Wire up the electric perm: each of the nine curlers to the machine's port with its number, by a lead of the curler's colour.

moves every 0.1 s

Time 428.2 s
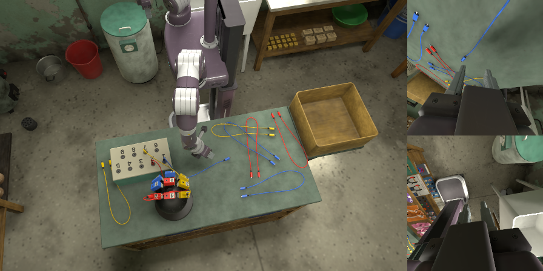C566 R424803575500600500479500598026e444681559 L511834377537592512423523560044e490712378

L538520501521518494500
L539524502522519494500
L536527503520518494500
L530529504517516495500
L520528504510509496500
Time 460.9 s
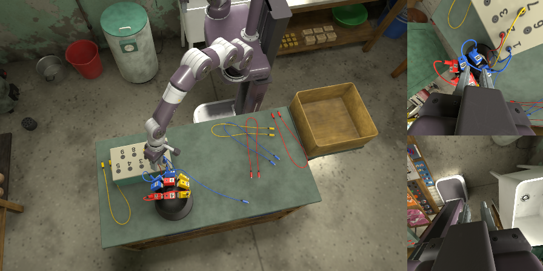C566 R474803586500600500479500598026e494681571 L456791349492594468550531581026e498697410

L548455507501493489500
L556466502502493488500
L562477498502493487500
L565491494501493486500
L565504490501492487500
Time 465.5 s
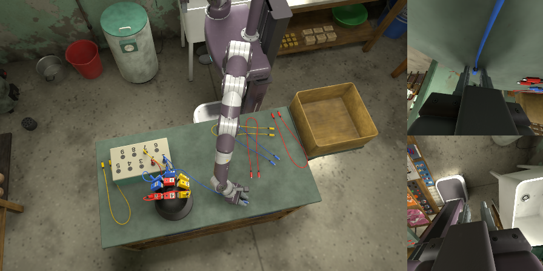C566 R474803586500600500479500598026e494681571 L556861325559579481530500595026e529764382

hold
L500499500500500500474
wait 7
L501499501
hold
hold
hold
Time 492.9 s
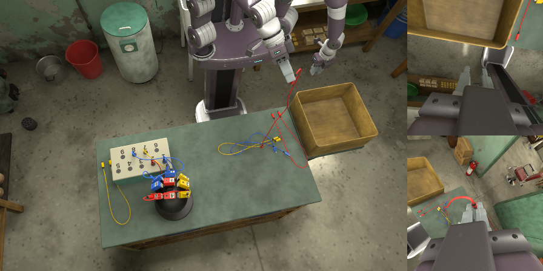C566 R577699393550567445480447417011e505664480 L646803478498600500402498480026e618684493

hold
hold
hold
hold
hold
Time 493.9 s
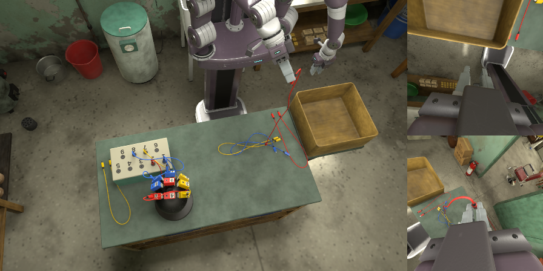C566 R577699393550567445480447417011e505664480 L646803478498600500402498480026e618684493

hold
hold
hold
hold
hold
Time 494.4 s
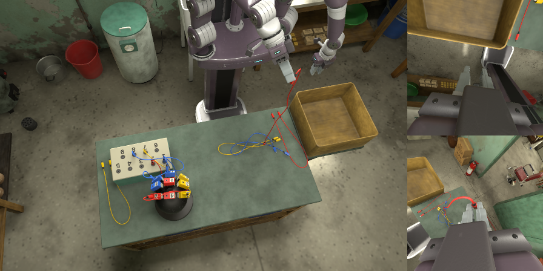C566 R577699393550567445480447417011e505664480 L646803478498600500402498480026e618684493

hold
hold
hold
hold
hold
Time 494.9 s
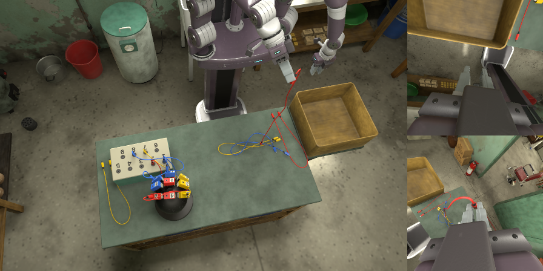C566 R577699393550567445480447417011e505664480 L646803478498600500402498480026e618684493

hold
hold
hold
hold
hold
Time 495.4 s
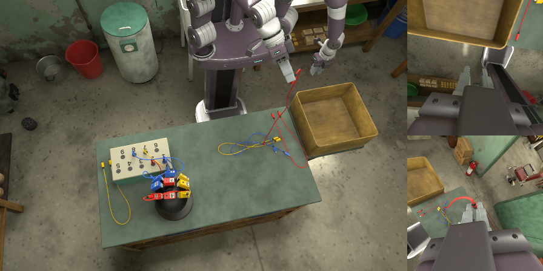C566 R577699393550567445480447417011e505664480 L646803478498600500402498480026e618684493

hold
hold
R497500499
R489500495
R479499489
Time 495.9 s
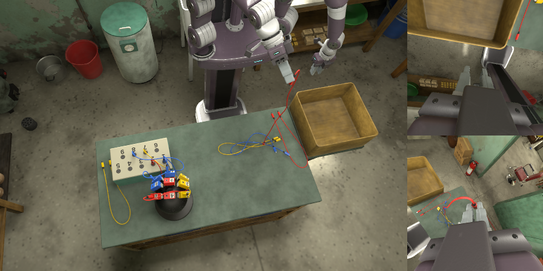C566 R576699392550567445481447417011e505664480 L646803478498600500402498480026e618684493

R467499482500502499500
R458500477501504498500
R450500472501507497500
R444499468501510497500
R442500467501512496500
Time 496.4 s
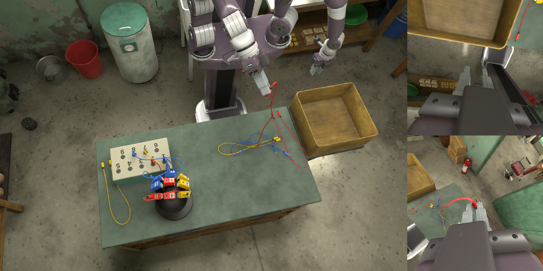C566 R553699379549566442471450419011e503665478 L646803478498600500402498480026e618684493

R442501468502513496500
R441502471502514495500
R440504476502514495500
R438510488502515495500
R437516500502516495500
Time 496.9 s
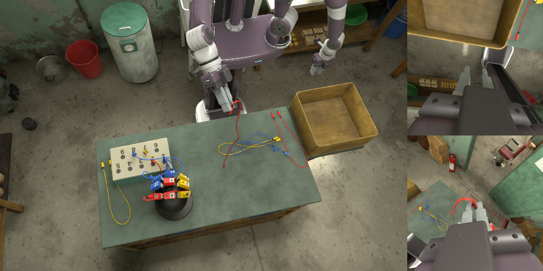C566 R521702365540564434448457426011e500665473 L646803478498600500402498480026e618684493

R436517506502515495500
R436518508502514495500
R436519507503514495500
R436520507503514495500
R436521506503514495500
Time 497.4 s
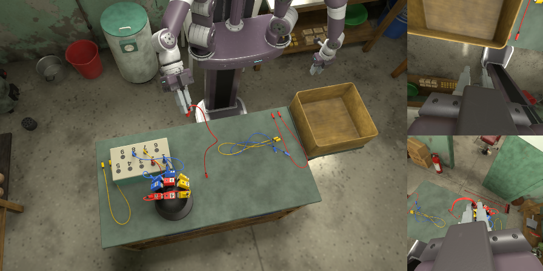C566 R487711368529563428427466441011e496666474 L646803478498600500402498480026e618684493

R436521506502514495500
R437522507502514495500
R438525507503514495500
R441532506503514495500
R444538506502514496500
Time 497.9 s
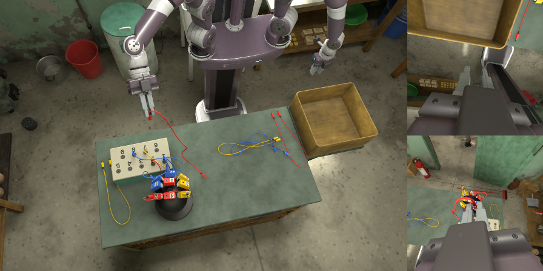C566 R453725370517564425411477460011e485670467 L646803478498600500402498480026e618684493

R449543506502513496500
R454548506502513495500
R460553505502513495500
R465556505502513496500
R468559505503513496500
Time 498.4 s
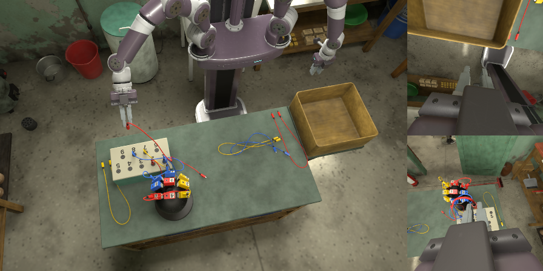C566 R429751373506565425403486481011e470680459 L646803478498600500402498480026e618684493

R471560505502512496500
R474561504502512496500
R476562504502512495500
R478563503502512496500
R480564503502511496500
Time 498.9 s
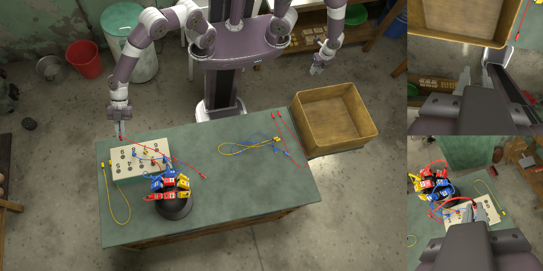C566 R415784375496568427400495501011e457698450 L646803478498600500402498480026e618684493

R482564502502511496500
R484562501501510497500e482545486
R487557500501508498500e482543487
R490552499501505499500e487543490 Le500500500
R495541498
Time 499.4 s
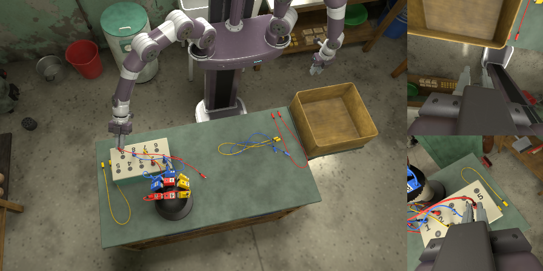C566 R406816375489571430401500516011e447721443 L645803478498600500402498480026e618684493

R499530498
R501516498
R502505500500500500500
R502500501
hold
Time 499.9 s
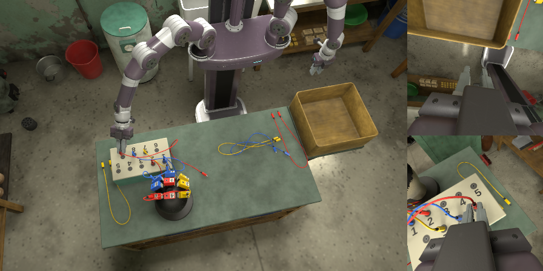C566 R406825374488571430401500517011e446729442 L646803478498600500402498480026e618684493

hold
hold
R502498500
hold
hold
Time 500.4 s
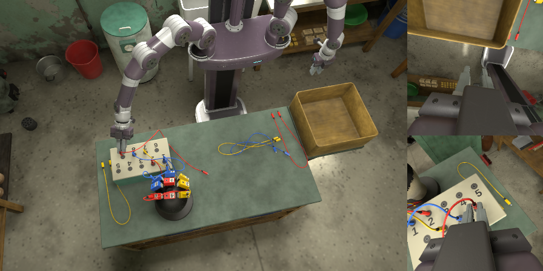C566 R406825374489571430401500516011e446729442 L646803478498600500402498480026e618684493

R501498501
hold
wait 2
R501500501
R500503501
R499504501
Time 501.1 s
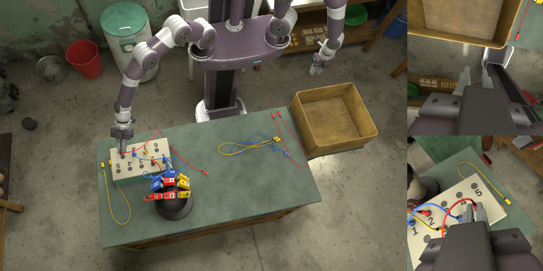C566 R406826374489571430401500516011e446729442 L646803478498600500402498480026e618684493

R499504500
R499504500
R500505501
R500504501
R501503501
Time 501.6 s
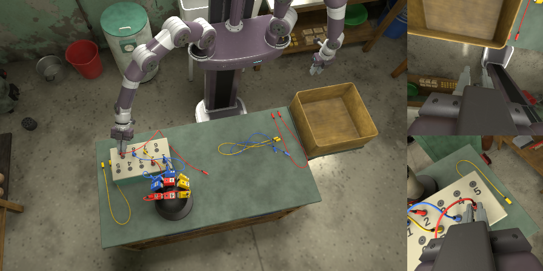C566 R405829374489571430401500516011e445732442 L646803478498600500402498480026e618684493

R501503501
R501503500
R501502500
R501501501
R501502501
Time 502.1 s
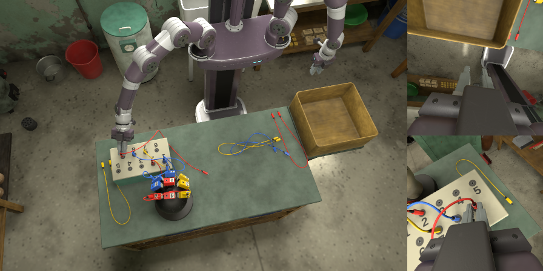C566 R406830374488571430401500516011e445734442 L646803478498600500402498480026e618684493

R500504501
R500504501501500500500
R501505501
R501506501
R501507501
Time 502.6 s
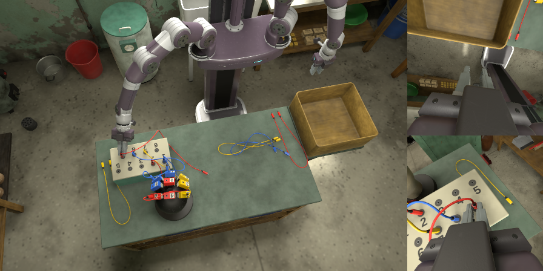C566 R405831374488570430401500516011e445735442 L646803478498600500402498480026e618684493

R501508501
R501509501
R501510501
R501511501
R501512501
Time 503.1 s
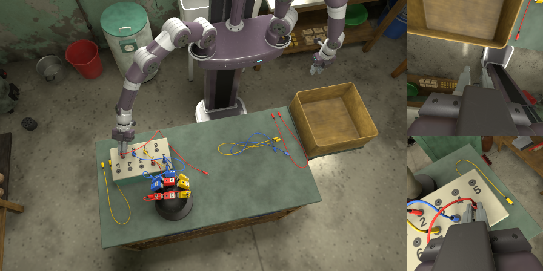C566 R405831374488569429401500516011e445736442 L646803478498600500402498480026e618684493

R501512501
R501512501
R501512501
R501513501
R501515501
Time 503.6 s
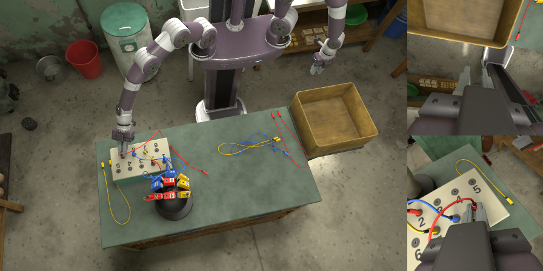C566 R405832374488569429401500516011e445738442 L646803479498600500402498480026e618684493

R498502498500500500500
hold
hold
hold
hold
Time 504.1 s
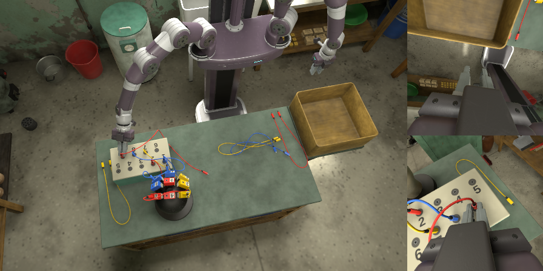C566 R405832374489569429401500516011e445737442 L646803478498600500402498480026e617684493

hold
R499500499500500500500
hold
hold
hold
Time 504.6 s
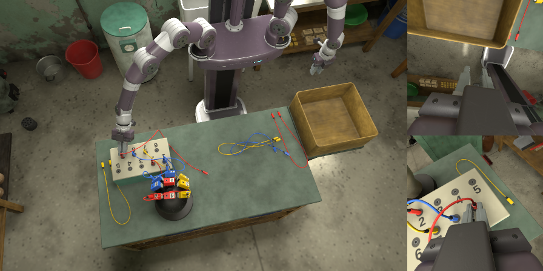C566 R405832374489569429401500516011e445737442 L646803478498600500402498480026e618684493

R500499500500500500500
L500500500
hold
hold
hold
R500500500500500500515
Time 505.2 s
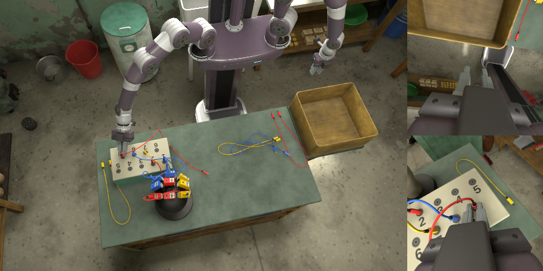C566 R405832374489569429401501515011e445737442 L646803478498600500402498480026e618684493

R499500499500501501500
R499501499
hold
hold
hold
R502496504
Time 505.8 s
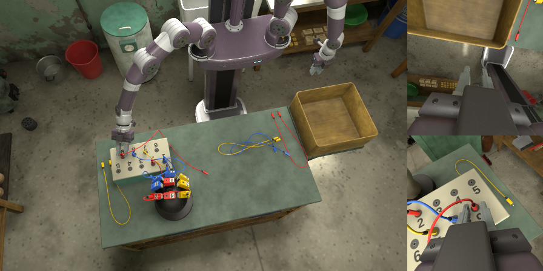C566 R405833373488569429401500516026e445737442 L646803478498600500402498480026e618684493

R503488510
R506479517500501498500
R512472525499503492500
R519467530499506485500
R526464532499509478500
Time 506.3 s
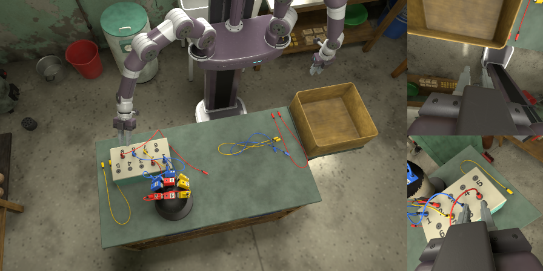C566 R411819385494570429404515523026e446723448 L646803478498600500402498480026e618684493

R532466530500511473500
R537472525501512471500
R539479518502512471500
R541484513504512471500
R542489508506512471500
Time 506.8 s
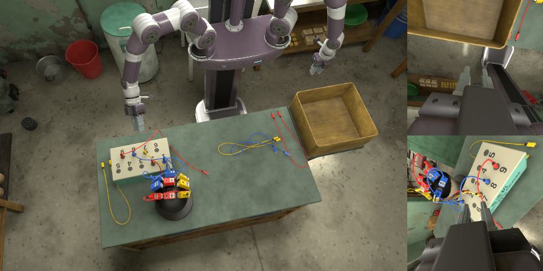C566 R431807396513571431431557545026e450705454 L646803478498600500402498480026e618684493

R543494504507512472500
R545498500509512473500
R546503496510512473500
R546508491512512473518
R546512488513512474500
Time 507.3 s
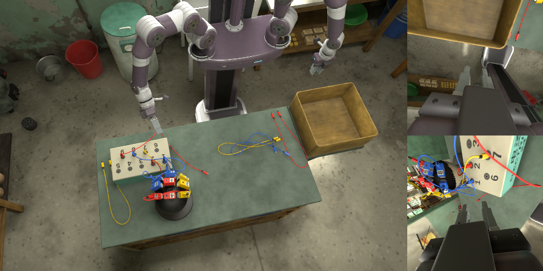C566 R454809394533572439477569569044e454702448 L646803478498600500402498480026e618684493

R547516485514512475500
R547520481516513476500
R547524477517513477500
R546529475518512479500
R544533472519512481500
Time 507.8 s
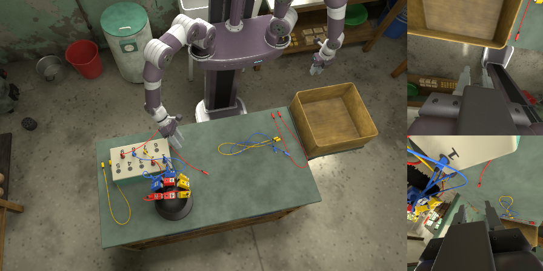C566 R479822382551572453520543588044e461713431 L646803478498600500402498480026e618684493

R542536470519512482500
R539538470518512484500
R536540471517511486500
R531541473515509489500
R524538477512507492500
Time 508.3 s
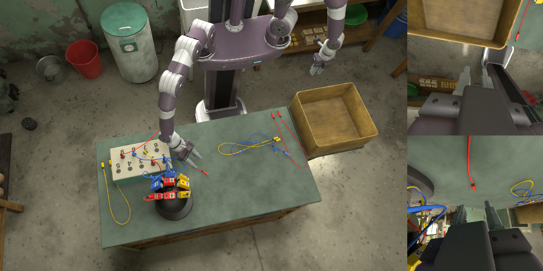C566 R499844367562571466544505590044e472737415 L646803478498600500402498480026e618684493

R518533483507505495500
R513528489
R507519493500501500500
R503509497
hold
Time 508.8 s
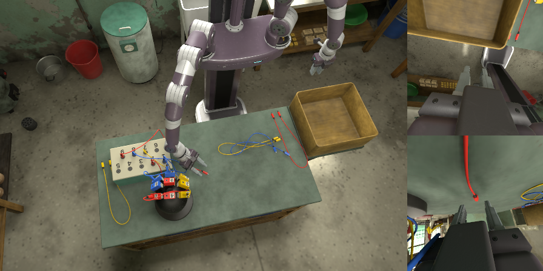C566 R504855362563571468546499589044e477752412 L646803478498600500402498480026e618684493

hold
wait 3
R499499501
hold
R499499501
hold
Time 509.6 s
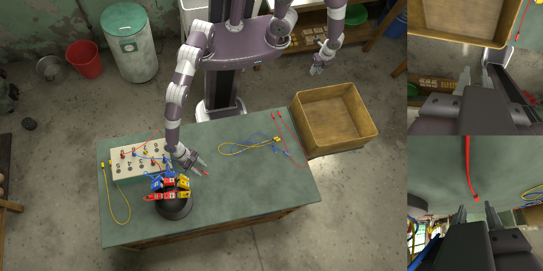C566 R503855362563571468546499589044e476752412 L646803478498600500402498480026e618684493

hold
R500499501500500500482
R502500501
R504502500
R505503500499499500500
R505502501
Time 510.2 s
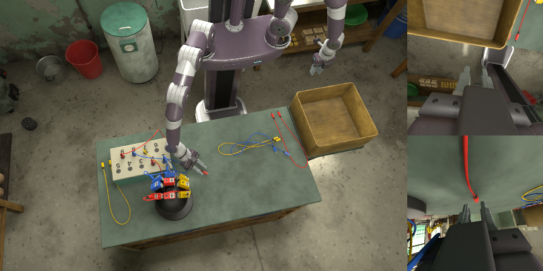C566 R505856362563571468546500589026e477753412 L646803478498600500402498480026e618684493

R505502501
R505502500
R505502500
R503502501
R501503501
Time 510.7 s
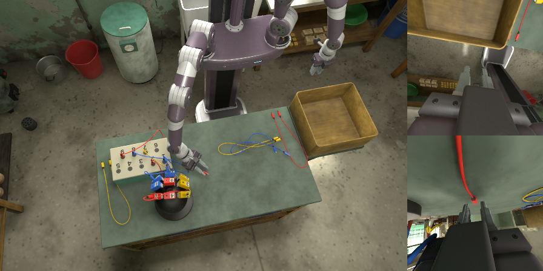C566 R507857362563571468546500589026e479754412 L646803478498600500402498480026e618684493

R500504501
R500504501
R500504501
R500503500
R500503501
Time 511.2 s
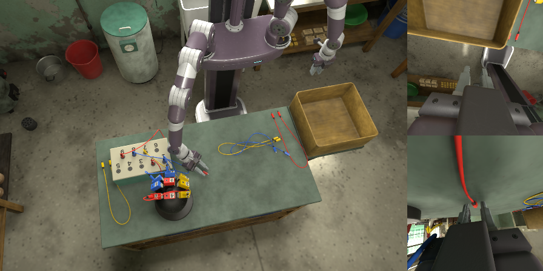C566 R507860362563571468546500589026e479757412 L646803478498600500402498480026e618684493

R500504501
R500504501
R500499501
hold
hold
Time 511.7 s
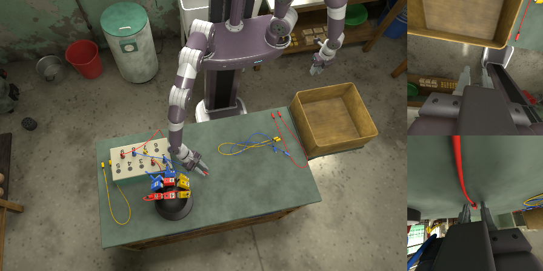C566 R507861362563571468546500589026e479758412 L646803478498600500402498480026e618684493

hold
hold
hold
R500499500500500500474
hold
hold
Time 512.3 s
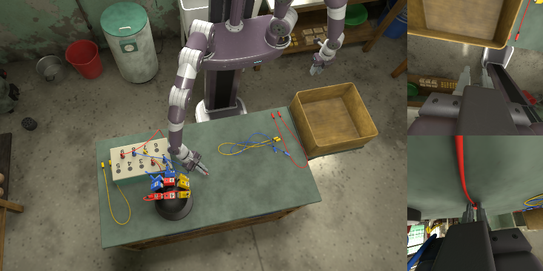C566 R507861362563571468546500589011e479758412 L646803478498600500402498480026e618684493

hold
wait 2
R498487501
R495473502499501501500
R492461501496501508500
R489453499492500515500
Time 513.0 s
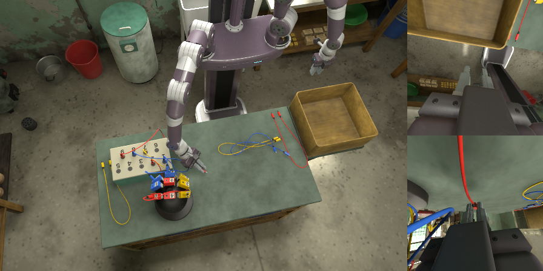C566 R504848361557574463547508588011e478746412 L646803478498600500402498480026e618684493

R485448497490499523500
R481444496488499528500
R479445495489498531500
R478448494491498532500
R478451493493498531500
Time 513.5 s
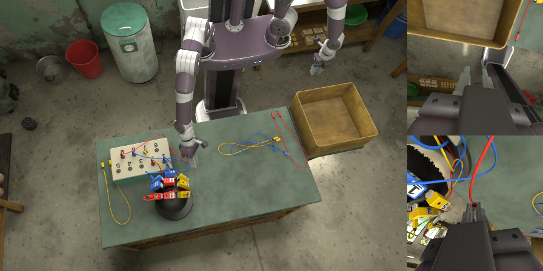C566 R493820358516584448530547583011e488713421 L646803478498600500402498480026e618684493

R479455492495499530500
R480459492497500528500
R480461492499500527500
R476459490502502528500
R472456486504504531500
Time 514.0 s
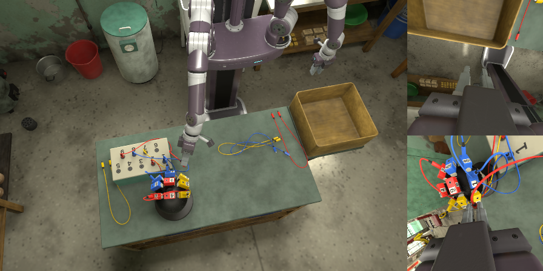C566 R481798352473580446502557582011e498709438 L646803478498600500402498480026e618684493

R471458483507506532500
R471465481509508531500e513512477
R474479480511509525500e510522468
R479493481511509519500e507529465
R485506484507506512500e504530472 Le501500500
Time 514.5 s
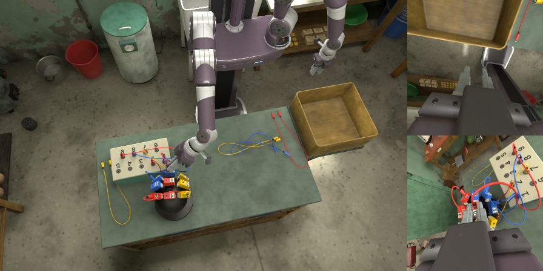C566 R469787343435568465492540591011e504717426 L646803478498600500402498480026e617684494

R490514488503503505500
R495510494
R498503500
hold
hold
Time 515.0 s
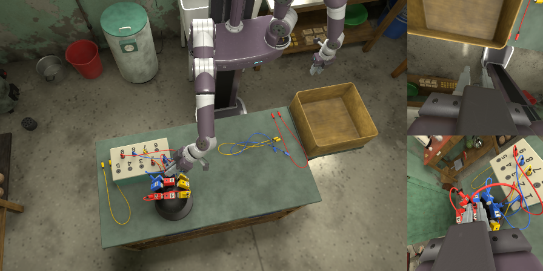C566 R467791340432566468493537592011e504723421 L646803478498600500402498480026e617684494

hold
R500500500
R500502499499500500500
R499503499
R499504499
